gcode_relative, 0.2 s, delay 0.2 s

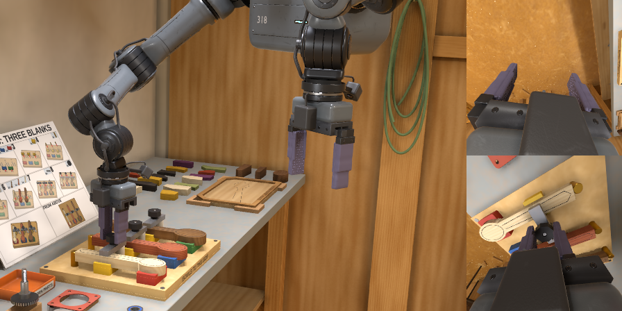R 440 -123 956, 0 0 -100, 33 -94 0, 33. L 317 378 1194, 0 0 -100, 0 -100 0, 94. Base. Camera 1069 1159 1456, -58 -78 -22, -81 59 4

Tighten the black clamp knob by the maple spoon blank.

T1 G91 G1 X0.3 Y0.2 Z-0.1 A0.0 B0.0 C-1.3 S48.0
